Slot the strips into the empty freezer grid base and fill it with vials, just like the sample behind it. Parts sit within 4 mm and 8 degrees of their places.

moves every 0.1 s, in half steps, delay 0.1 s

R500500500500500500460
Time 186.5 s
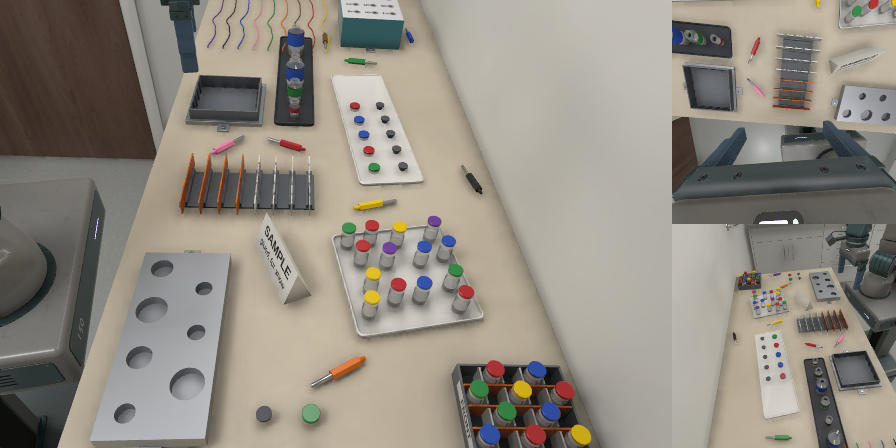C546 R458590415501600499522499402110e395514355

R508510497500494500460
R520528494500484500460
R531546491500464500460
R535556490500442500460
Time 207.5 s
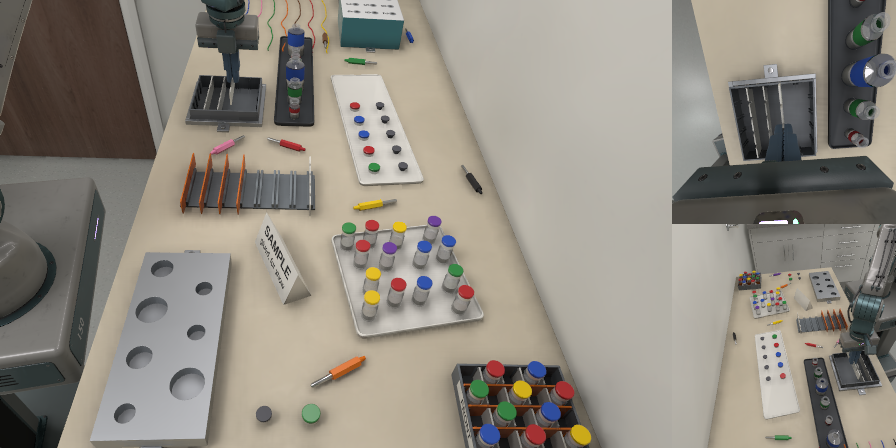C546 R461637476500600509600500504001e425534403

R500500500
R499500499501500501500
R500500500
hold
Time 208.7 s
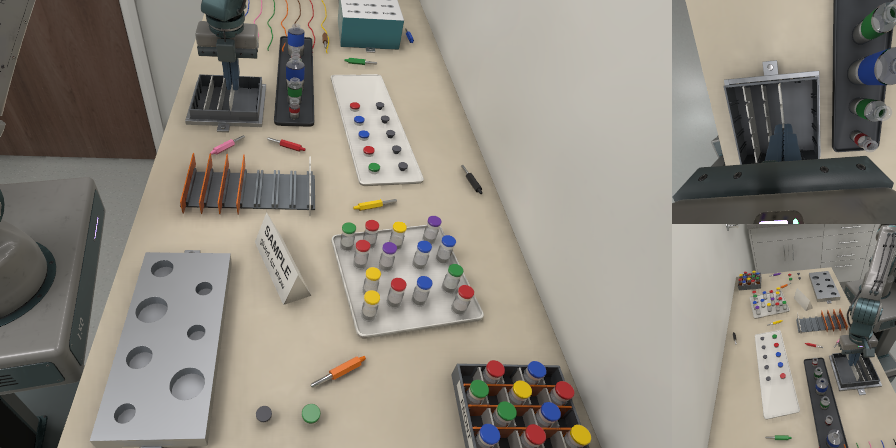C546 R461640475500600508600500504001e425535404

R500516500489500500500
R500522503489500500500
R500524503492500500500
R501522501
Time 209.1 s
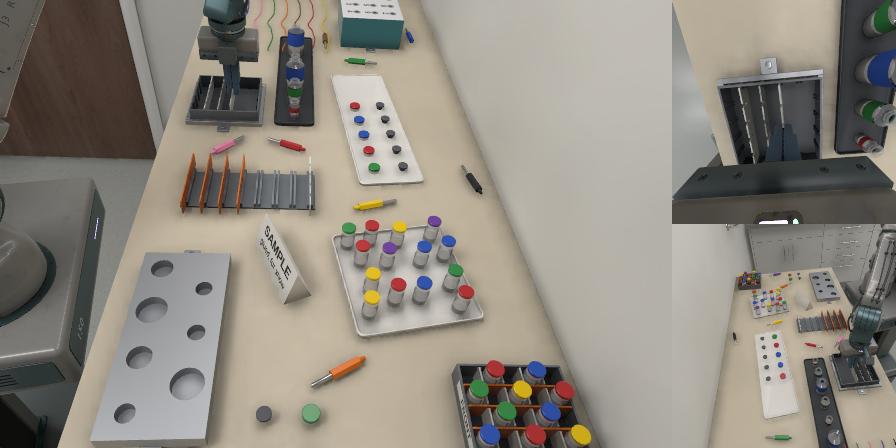C546 R461644475500600501600500504001e426538408

R500516500
R500510500
R500508500
hold
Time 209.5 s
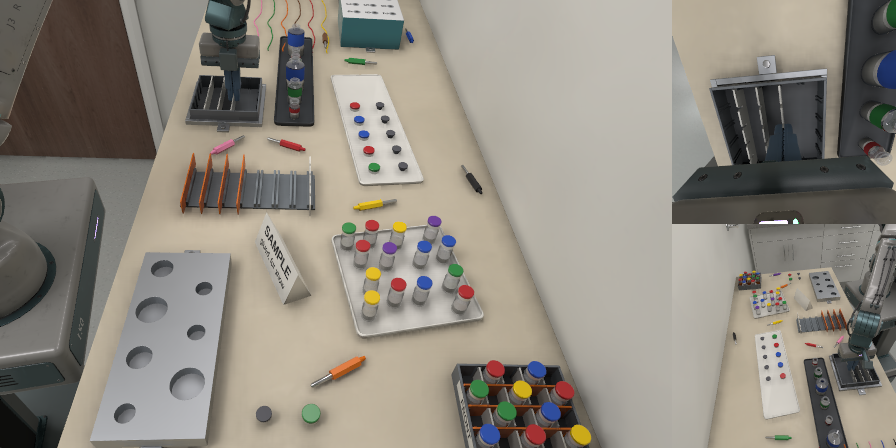C546 R461647476500600500600500504001e426540410

hold
R500504500500500500515
hold
hold
hold
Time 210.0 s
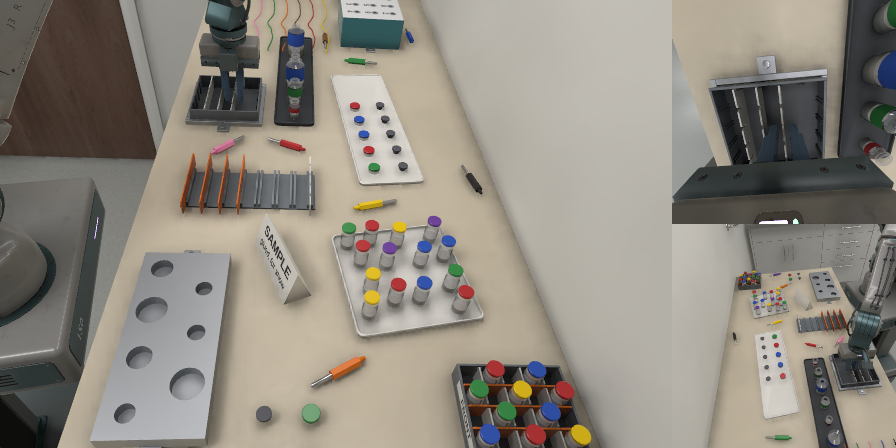C546 R461647476500600500600500504016e426540410

R500494500
R500476500
R504458493
R519450469
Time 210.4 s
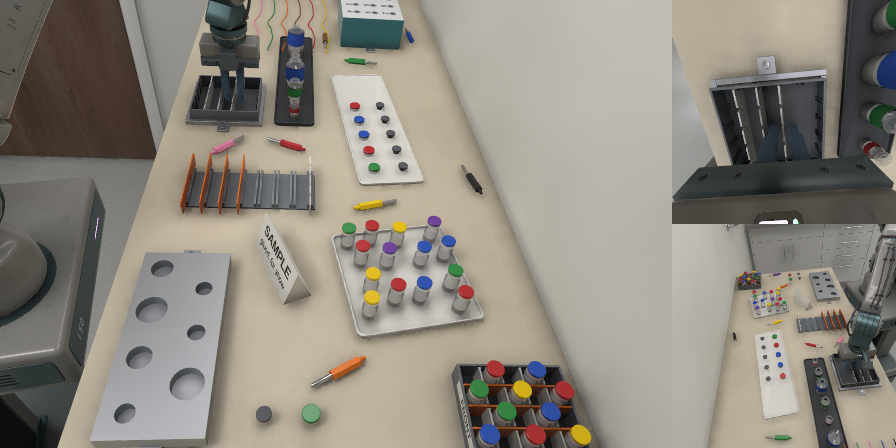C546 R461646476500600500600500504016e426540410

R539456437
R561472409
R571488390
R577498382
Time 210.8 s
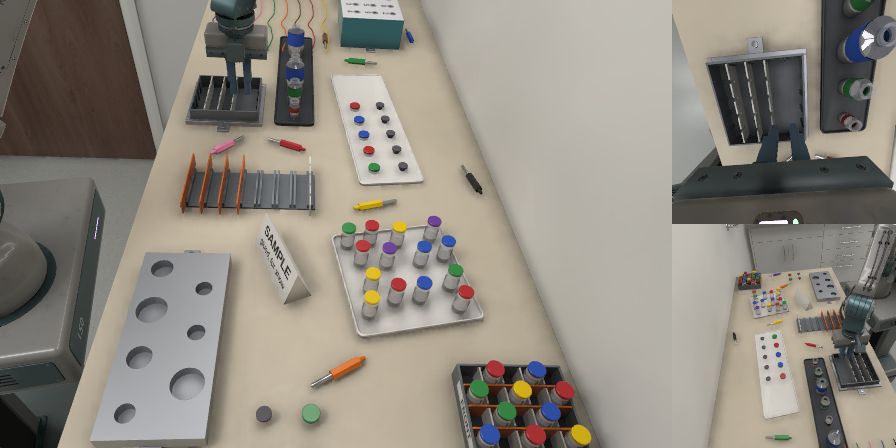C546 R468637465500600500600500504016e427534401

R575500380
R577498382
R577498382
R577500382e518492456
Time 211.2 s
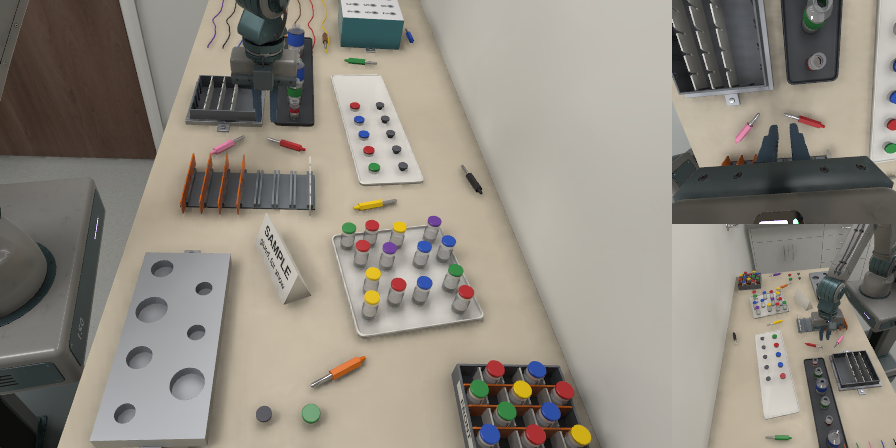C546 R483637441500600500600500504016e431529389

R572500386
R565502402
R556506415
R540516439
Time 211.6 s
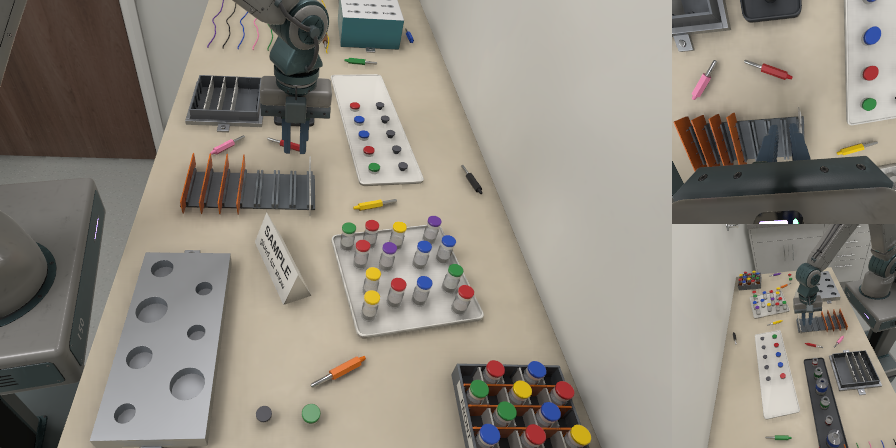C546 R497637419500600500600500504016e436528380

R525520463
R511516483
R503506494
hold
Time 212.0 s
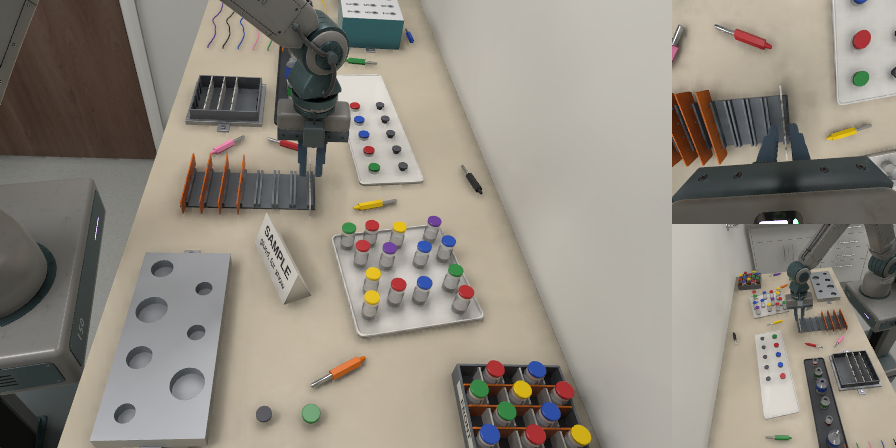C546 R503640410500600500600500504016e440530377

hold
hold
R500506500501502499500
R500514500
